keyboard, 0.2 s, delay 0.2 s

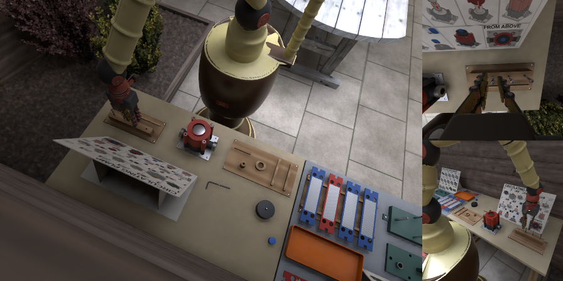R -243 853 477, 0 100 0, -92 0 39, 24. Base. Camera 1756, 8 91 42, 100 -8 0

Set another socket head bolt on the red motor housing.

-
